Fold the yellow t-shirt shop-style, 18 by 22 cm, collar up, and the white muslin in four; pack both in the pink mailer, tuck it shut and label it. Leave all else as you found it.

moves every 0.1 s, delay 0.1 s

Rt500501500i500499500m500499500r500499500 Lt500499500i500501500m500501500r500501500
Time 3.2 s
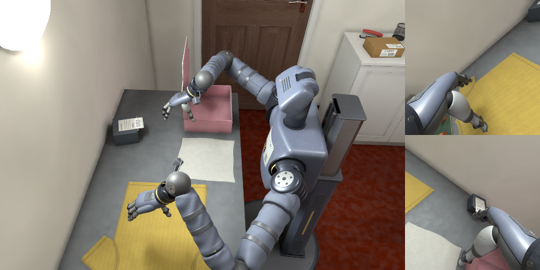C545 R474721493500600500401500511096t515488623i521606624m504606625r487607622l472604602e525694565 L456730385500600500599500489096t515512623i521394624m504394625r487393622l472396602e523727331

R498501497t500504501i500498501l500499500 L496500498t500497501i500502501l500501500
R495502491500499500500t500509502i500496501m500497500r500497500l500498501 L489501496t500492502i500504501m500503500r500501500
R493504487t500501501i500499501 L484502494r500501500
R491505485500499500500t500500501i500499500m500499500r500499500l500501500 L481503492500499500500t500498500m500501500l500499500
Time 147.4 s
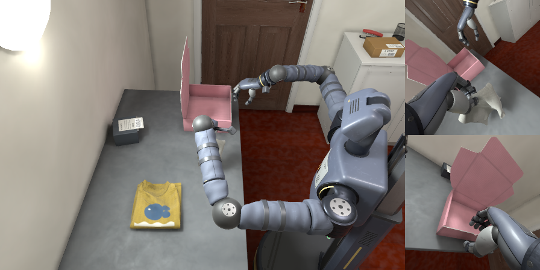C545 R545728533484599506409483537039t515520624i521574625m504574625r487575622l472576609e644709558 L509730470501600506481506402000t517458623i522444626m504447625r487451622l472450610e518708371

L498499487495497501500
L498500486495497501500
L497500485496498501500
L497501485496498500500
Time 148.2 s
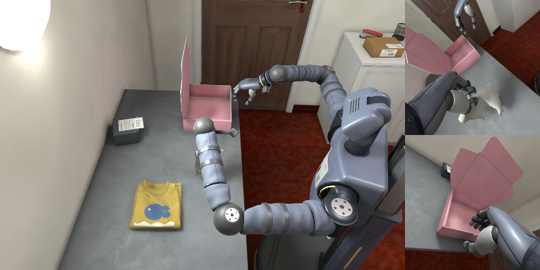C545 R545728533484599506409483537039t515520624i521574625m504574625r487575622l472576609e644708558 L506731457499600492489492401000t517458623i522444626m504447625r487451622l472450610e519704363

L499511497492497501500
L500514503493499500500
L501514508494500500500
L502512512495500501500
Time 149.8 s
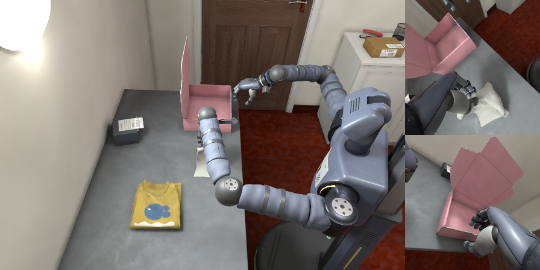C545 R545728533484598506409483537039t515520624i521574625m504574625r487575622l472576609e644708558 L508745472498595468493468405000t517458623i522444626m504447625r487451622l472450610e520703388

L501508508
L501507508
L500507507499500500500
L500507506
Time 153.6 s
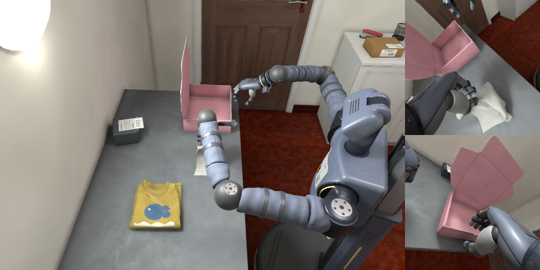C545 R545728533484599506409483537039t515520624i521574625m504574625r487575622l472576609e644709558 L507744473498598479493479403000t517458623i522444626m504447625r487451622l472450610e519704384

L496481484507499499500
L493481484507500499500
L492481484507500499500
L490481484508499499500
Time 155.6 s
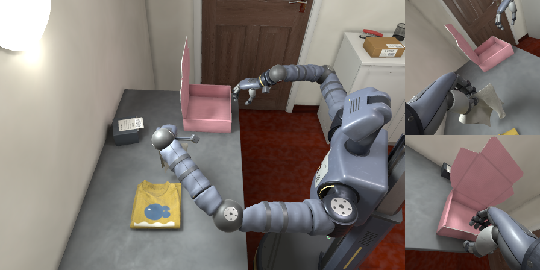C545 R545728533484598506409483537039t515520624i521574625m504574625r487575622l472576609e644708558 L469721453500598520502520402000t517458623i522444626m504447625r487451622l472450610e518705367

L484501487504500501500
L486500487503500500500
L487501487503500500500
L488501487503500500500
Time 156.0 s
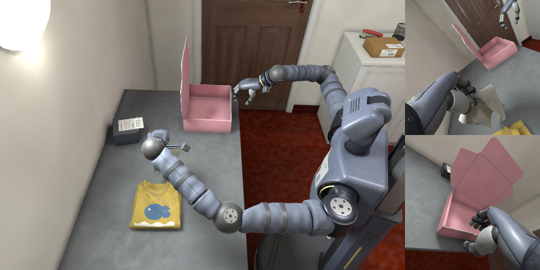C545 R545728533484598506409483537039t515520624i521574625m504574625r487575622l472576609e644708558 L462721448499597525502525403000t516458623i522444626m504447625r487451622l472450610e518706367

L490501487502500500500
L491501488502500500500
L492501489502500500500
L493501491502500500500
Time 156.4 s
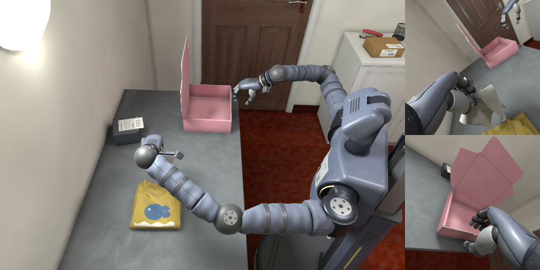C545 R545728533484598506409483537039t515520624i521574625m504574625r487575622l472576609e644708558 L458721442499596529502529404000t516458623i522444626m504447625r487451622l472450610e518707366

L496501494
hold
hold
hold
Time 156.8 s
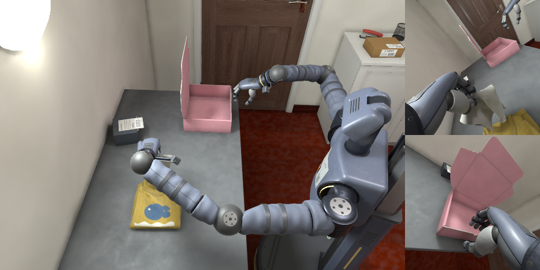C545 R545728533484599506409483537039t515520624i521574625m504574625r487575622l472576609e644708558 L456722440500595531502531405000t516458623i522444626m504447625r487451622l472450610e518708366

hold
hold
hold
L501502497501500500500
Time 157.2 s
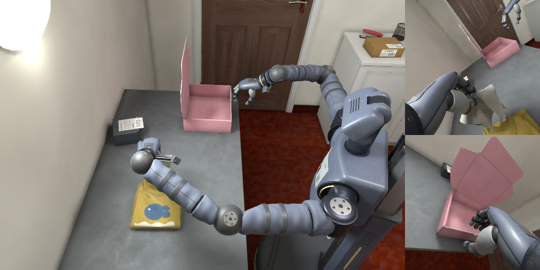C545 R545728533484599506409483537039t515520624i521574625m504574625r487575622l472576609e644708558 L456722440499595531502531405000t516458623i522444626m504447625r487451622l472450610e518708366

L502504493502500500500
L502505490502500500500
L502505489503500500500
L502507488503500500500
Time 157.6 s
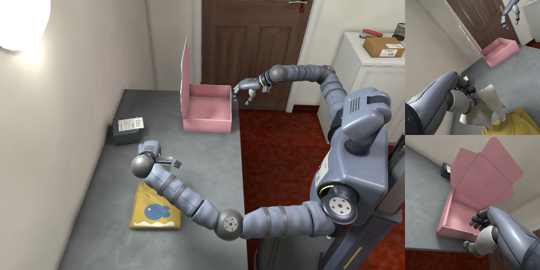C545 R545728533484599506409483537039t515520624i521574625m504574625r487575622l472576609e644708558 L456723438499594533502533406000t516458623i522444626m504447625r487451622l472450610e519710362

L502507487503500500500
L502507486504500500500e503508482
L502507485504500500500
L501507484503500500500
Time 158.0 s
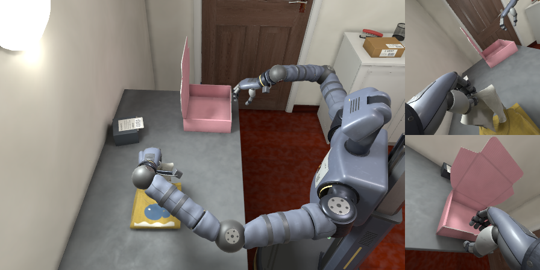C545 R545728533484599506409483537039t515520624i521574625m504574625r487575622l472576609e644708558 L457726432499593538502538407000t516458623i522444626m504447625r487451622l472450610e520714355

L501507484503500500500
L501508483503500500500
L501506483
L501506483502500499500
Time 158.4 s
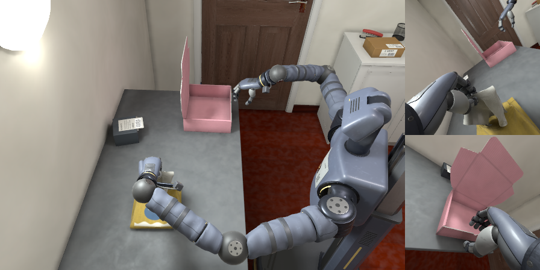C545 R545728533484599506409483537039t515520624i521574625m504574625r487575622l472576609e644708558 L458729425499591542502542409000t516458623i522444626m504447625r487451622l472450610e522718348

L501506483502500500500
L500507483502500500500
L499507483502500500500
L498508485
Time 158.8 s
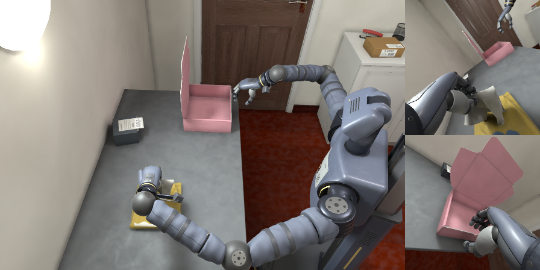C545 R545728533484599506409483537039t515520624i521574625m504574625r487575622l472576609e644708558 L458732418499589545502545411000t516458623i522444626m504447625r487451622l472450610e524721342

L498508486
L499509487
L499508488501500500500
L499508489
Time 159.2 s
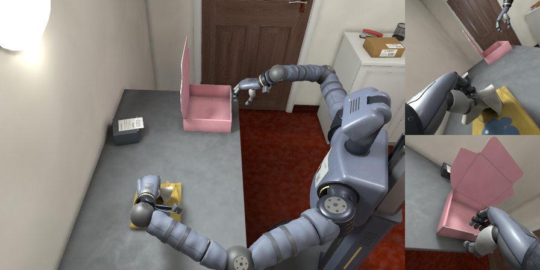C545 R545728533484599506409483537039t515520624i521574625m504574625r487575622l472576609e644708558 L457736411499589546502546411000t516458623i522444626m504447625r487451622l472450610e525723339

L498508490
L498506492e501499497
L499505494e501499497
L500503496501500500500e500500498
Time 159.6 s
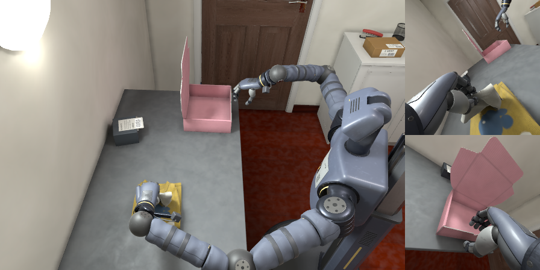C545 R545728533484599506409483537039t515520624i521574625m504574625r487575622l472576609e644708558 L457739407499589547502547412000t516458623i522444626m504447625r487451622l472450610e526724338

hold
hold
hold
L498501498
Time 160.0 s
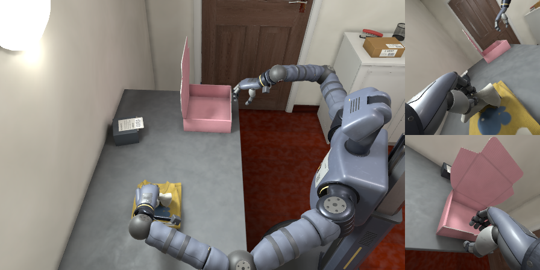C545 R545728533484598506409483537039t515520624i521574625m504574625r487575622l472576609e644708558 L457740406499588547502547412000t516458623i522444626m504447625r487451622l472450610e527724337

L496502494
L495503492501500500500
L495504491
L494506490
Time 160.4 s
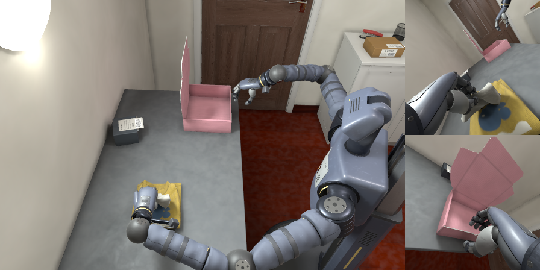C545 R545728533484598506409483537039t515520624i521574625m504574625r487575622l472576609e644708558 L455741403499588548502548412000t516458623i522444626m504447625r487451622l472450610e526724338

L494507489501500500500
L495508489
L496510488501500500500
L497511489
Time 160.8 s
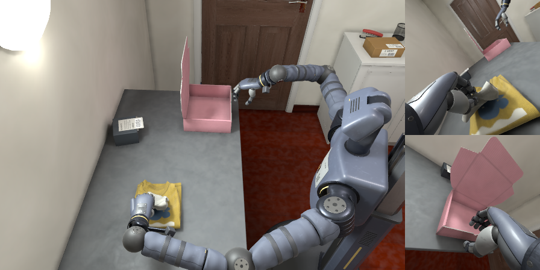C545 R545728533484598506409483537039t515520624i521574625m504574625r487575622l472576609e644708558 L452744399499587549502549413000t516458623i522444626m504447625r487451622l472450610e526725339

L498512490
L499513491501500500500
L499512492
L499511494
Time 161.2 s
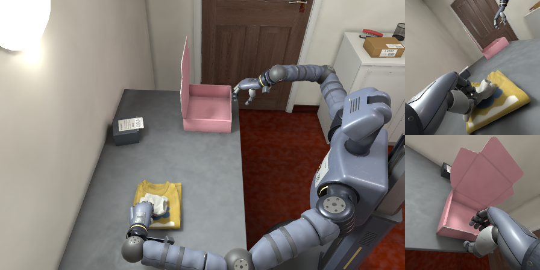C545 R545728533484598506409483537039t515520624i521574625m504574625r487575622l472576609e644708558 L452750394499586550502550414000t516458623i522445626m504447625r487451622l472450610e526726339

L500511495
L501510497
L500508498
L500505499
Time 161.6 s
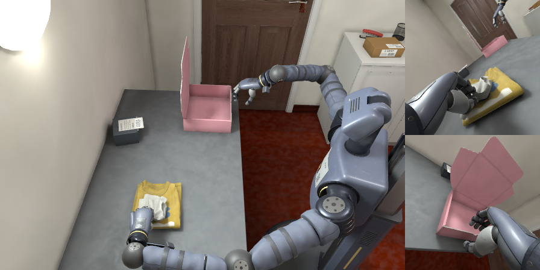C545 R545728533484598506409483537039t515520624i521574625m504574625r487575622l472576609e644708558 L452754393499586550502550414000t516458623i522445626m504447625r487451622l472450610e526728339

hold
hold
hold
L500495501499500500500
L501490503497500500500
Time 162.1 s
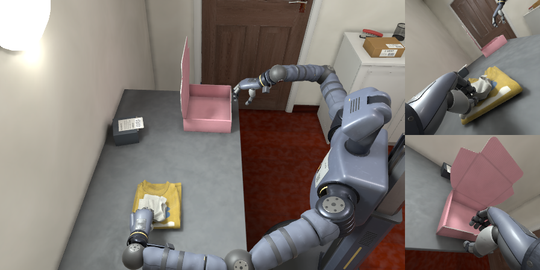C545 R545728533484598506409483537039t515520624i521574625m504574625r487575622l472576609e644708558 L452755392499586550502550414000t516458623i522445626m504447625r487451622l472450610e526729340

L501487505497500500500
L501486506497500500500
L501485507496500500500
L501483507495500500500
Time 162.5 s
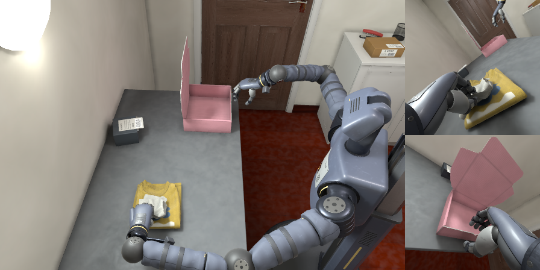C545 R545728533484598506409483537039t515520624i521574625m504574625r487575622l472576609e644708558 L452750394499588547502547412000t516458623i522445626m504447625r487451622l472450610e526726339

L501482509494500500500e498486501
L502482510493500500500
L503481510493500500500
L504480510492500500500
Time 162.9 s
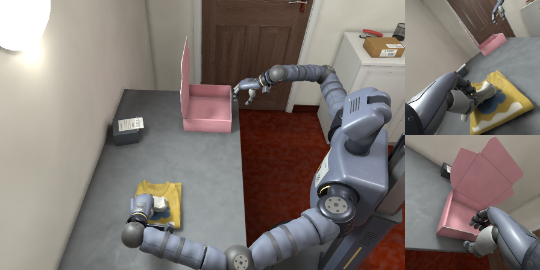C545 R545728533484598506409483537039t515520624i521574625m504574625r487575622l472576609e644708558 L452743398499592538502538408000t516458623i522445626m504447625r487451622l472450610e525721340

L503479508491500500500
L503478504491500500500
L503478499491500500500
L503478495491500500500
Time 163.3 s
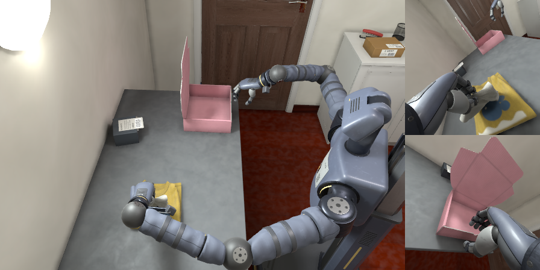C545 R545728533484599506409483537039t515520624i521574625m504574625r487575622l472576609e644708558 L454734400499597526502526403000t516458623i522445626m504447625r487451622l472450610e523714342

L503480492491500500500r500501500
L503482490490500499500
L503486487489500499500
L502491485489500500500
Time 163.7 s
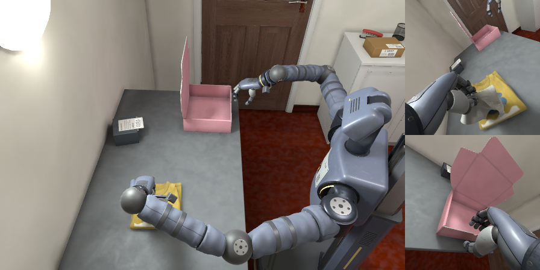C545 R545728533484598506409483537039t515520624i521574625m504574625r487575622l472576609e644708558 L455725397500599512503512401000t516458623i522445626m504447625r487452622l472450610e522706345

L502495484490500500500
L502497484492500500500
L502499485492500500500
L501501487492500500500
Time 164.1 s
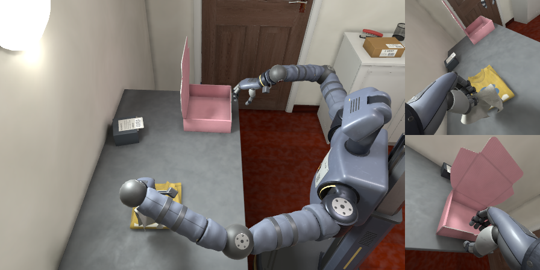C545 R545728533484598506409483537039t515520624i521574625m504574625r487575622l472576609e644708558 L456723389500600497503497400000t516458623i522445626m504447625r487452622l472450610e523702345

L501504491493501500500
L500507495495501500500
L500505498497500500500
Le500496499
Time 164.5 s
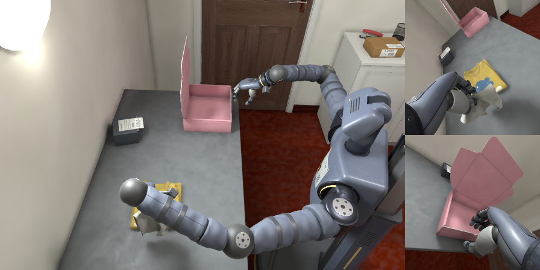C545 R545728533484598506409483537039t515520624i521574625m504574625r487575622l472576609e644708558 L456724385500599487502487401000t516458623i522445626m504447625r487452622l472450610e523701345

hold
hold
hold
hold
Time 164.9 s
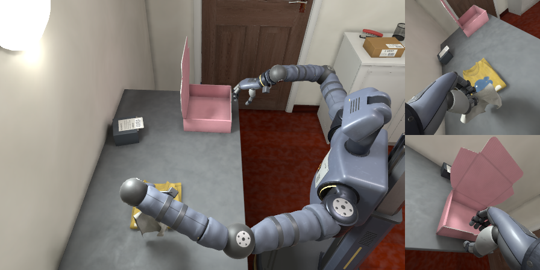C545 R545728533484598506409483537039t515520624i521574625m504574625r487575622l472576609e644708558 L456725385500599486502486401000t516458623i522445626m504447625r487452622l472450610e523700345

hold
L500503502499500500500
L500506504
L500507506498500500500
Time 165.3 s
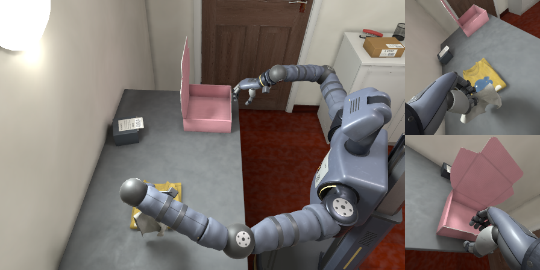C545 R545728533484598506409483537039t515520624i521574625m504574625r487575622l472576609e644708558 L456725385500599486502486401000t516458623i522445626m504447625r487452622l472450610e523700345

L500508507497500500500
L500508509497500500500
L500507510497500500500
L500507511497500500500
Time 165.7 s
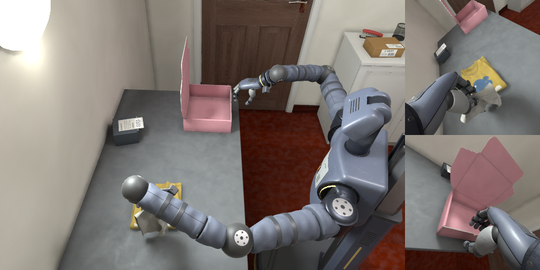C545 R545728533484598506409483537039t515520624i521574625m504574625r487575622l472576609e644708558 L456729388500598482502482402000t516458623i522445626m504447625r487452622l472450610e522701347

L500507512498500500500
L500507514498500500500
L500507514497500500500
L500508514497500500500
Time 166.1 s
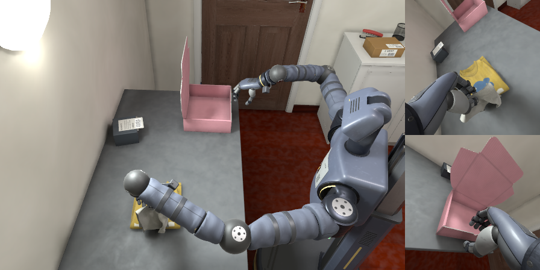C545 R545728533484598506409483537039t515520624i521574625m504574625r487575622l472576609e644708558 L456732393501598478502478402000t516458623i522445626m504447625r487452622l472450610e521702350

L500508514497500500500
L500508514497500500500
L500508515497500500500
L500509515497500500500
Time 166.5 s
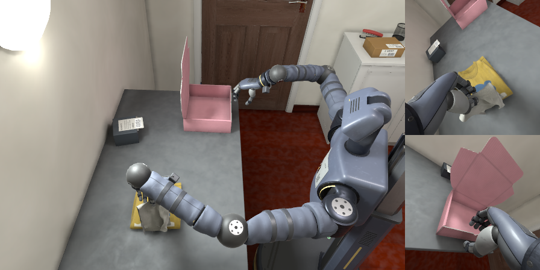C545 R545728533484598506409483537039t515520624i521574625m504574625r487575622l472576609e644708558 L456735399501596474502474404000t516458623i522445626m504447625r487452622l472450610e520703355

L500510515497500500500
L500510514497500500500
L500511513497500500500
L500512511
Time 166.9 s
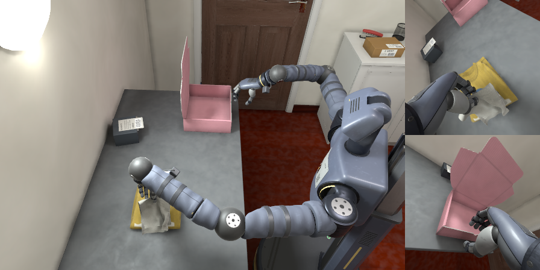C545 R545728533484598506409483537039t515520624i521574625m504574625r487575622l472576609e644708558 L456740405501595469502469405000t516458623i522445626m504447625r487452622l472450610e519704361

L500512511499500500500
L500511510498500501500
L500512510
L500512509498500500500
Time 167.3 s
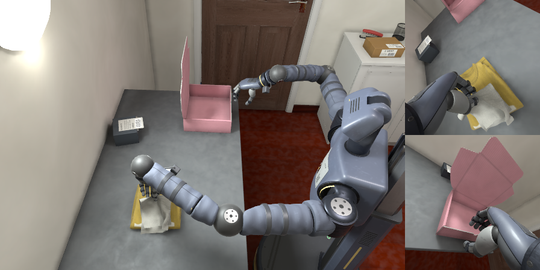C545 R545728533484598506409483537039t515520624i521574625m504574625r487575622l472576609e644708558 L456745410501594466502466406000t516458623i522445626m504447625r487452622l472450610e518706364

L500512507498500500500
L500511506498500500500
L500511505
L500511504499500500500
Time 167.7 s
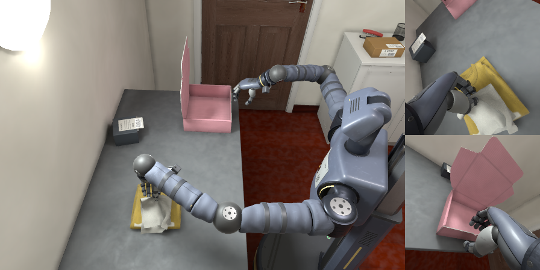C545 R545728533484599506409483537039t515520624i521574625m504574625r487575622l472576609e644708558 L456750413501593463502463407000t516458623i522445626m504447625r487452622l472450610e518708368

L500511504498500500500
L500509503
L500507502
L500504501
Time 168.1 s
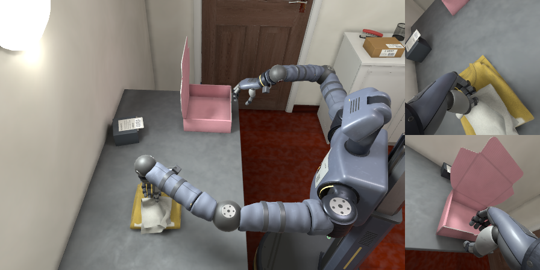C545 R545728533484599506409483537039t515520624i521574625m504574625r487575622l472576609e644708558 L456755415501592461502461408000t516458623i522445626m504447625r487452622l472450610e518710370

hold
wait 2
L500499500t500489496i499509497m500502499r500498500l500498500
Lt499498500i499503499m500498500r500493500l499495500
L500498501t499507501i499497499m500494500r501493499l500489500
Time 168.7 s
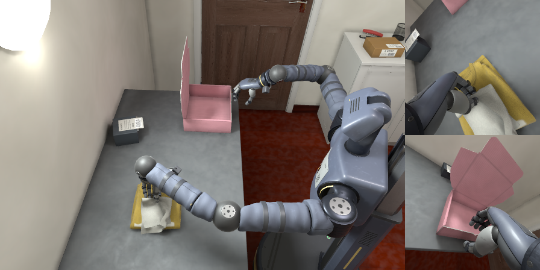C545 R545728533484598506409483537039t515520624i521574625m504574625r487575622l472576609e644708558 L456756415501592461502461408000t516458623i522444626m504447625r487452622l472449609e518711370

Lt499509501i499495499m500493500r501492500l500491500
L500498501t499509501i500495500r500493500
L500498501501500500500t500507501i500494501m500495501r500492501l501494500
Re501500500 L500498501t500505500i500495500m500496500r500493500l501494500e500496498
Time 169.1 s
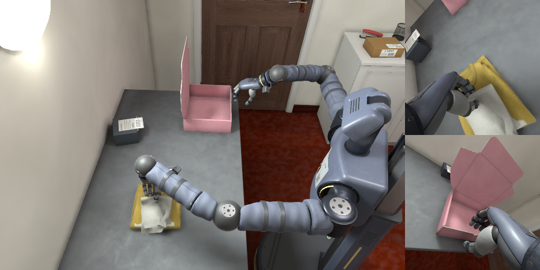C545 R545728533484599506409483537039t515520624i521574625m504574625r487575622l472576609e644708558 L455755416501592461502461408011t515466624i521440625m504440625r488442621l472439609e518710371

L500498500t500504500i500495500m500495500r500494500l500494500
L500497500501500500500i500497500
L501495500503500500500t500504500i500496500m500495500r500496500l500496500
L500492499505500500500t500504500i500496500r500496500l500496500
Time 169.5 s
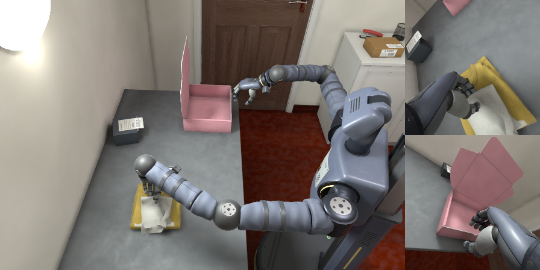C545 R545728533484598506409483537039t515520624i521574625m504574625r487575622l472576609e644708558 L455754416501593463502463407021t515471624i521435625m504435625r488434622l472432610e518709370

L500488497506500500500t500506500i500495500m500495500r500495500l500495500
L500486496508500500500
L500487493510500500500t500505500i500496500m500496500r500496500l500496500
L500490491512500500500t500504500i500496500m500497500r500496500l500496500
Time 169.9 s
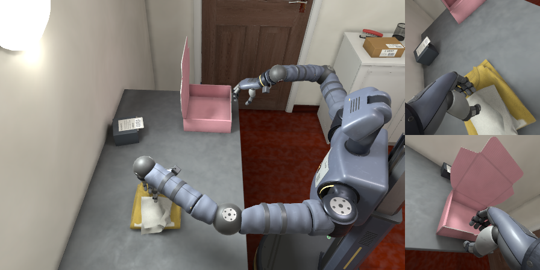C545 R545728533484599506409483537039t515520624i521574625m504574625r487575622l472576609e644708558 L455749416501596472502472404032t515477624i521430625m504429625r488429622l472427610e518709366

L500491485514500500500
L500492480515500500500t500502500i500498500m500498500r500498500l500498500
L499493476515500500500
L499493474515500500500t500502500i500498500m500498500r500498500l500498500
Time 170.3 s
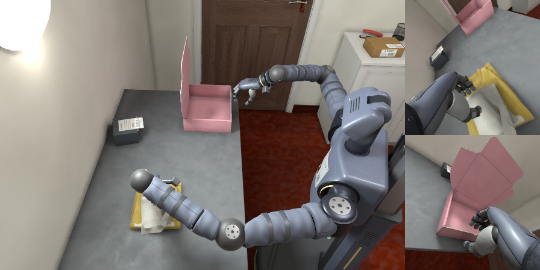C545 R545728533484599506409483537039t515520624i521574625m504574625r487575622l472576609e644708558 L455745410500600492502492400039t515480624i521426625m504426625r488425622l472423610e520712354

L499494473515500500500
L499496473515500500500t500502500m500498500
L499499474514500500500r500499500
L499501476513500500500l500499500e509508481
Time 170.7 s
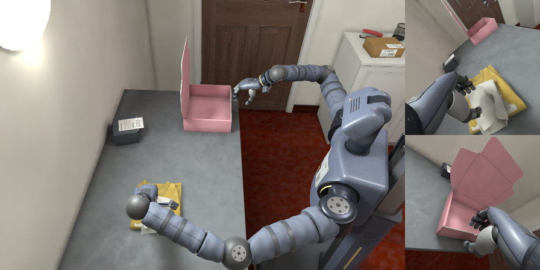C545 R545728533484598506409483537039t515520624i521574625m504574625r487575622l472576609e644708558 L455743399500599514502514401043t515482624i521424625m503424625r488424622l472422610e524716342

L499503477513500500500e509508483
L499505478513500500500i500499500e507510487
L499507479512500500500
L499508481511500500500
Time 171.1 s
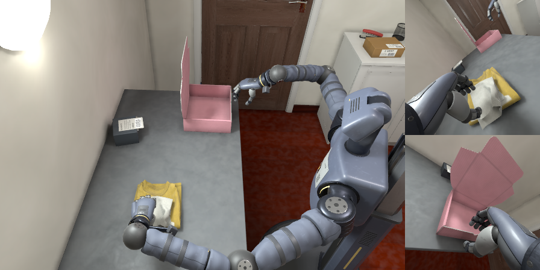C545 R545728533484599506409483537039t515520624i521574625m504574625r487575622l472576609e644708558 L455744390499594534502534406044t514483624i521424625m503423625r488423622l472421610e527721335

L499508483510500500500
L499508485508500500500t501501500m501499500r500499500l500499500
L500508487507500500500
L500507489506500500500
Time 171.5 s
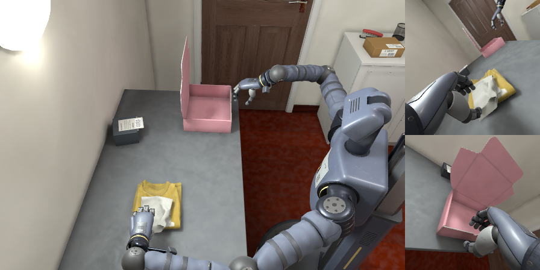C545 R545728533484598506409483537039t515520624i521574625m504574625r487575622l472576609e644708558 L454747383499588548502548412045t515483624i521423625m504423625r488423622l472421610e529725332

L500505493504500500500
hold
hold
hold
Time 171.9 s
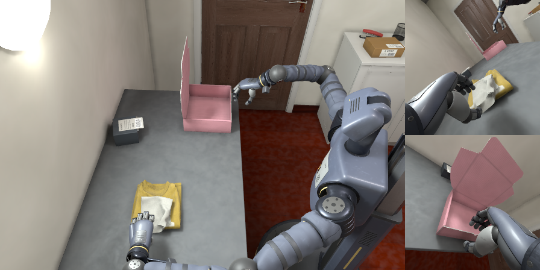C545 R545728533484598506409483537039t515520624i521574625m504574625r487575622l472576609e644708558 L454749380498584554502554416046t515484624i521423625m504422625r488422622l472420610e529726332

L501503501t500499500r500501500l500501500
L502507502502500500500r500502500l500502500
L503509503503500500500t500494500i500503500m500501500
L504511503503500500500t500498500m500503500r500502500
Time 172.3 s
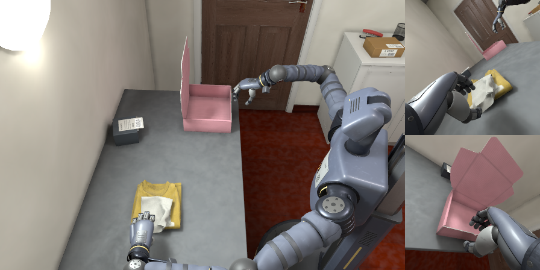C545 R545728533484598506409483537039t515520624i521574625m504574625r487575622l472576609e644708558 L455750380498584554502554416045t515483624i521423625m504422625r488423622l472421610e530728332

L504513504503500500500t500497500i500502500m500501500l500502500
L503513505504500500500t500491499i500505500m500503500r500502500
L501514505504500500500t500499500i500501500m499500500r500501500
L500514504503500500500t500495499i500504499m500502499r500501500
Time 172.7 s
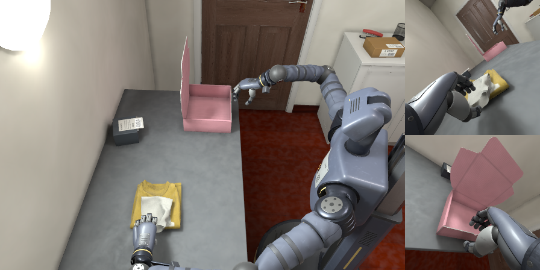C545 R545728533484598506409483537039t515520624i521574625m504574625r487575622l472576609e644708558 L456755382498581559502559419038t515478624i521426625m504425625r488425622l472423610e531732331

L501512505503500500500t500505500i500499500m500501500
L501509507503500500500
L500505508502500500500t500504501
L500502508
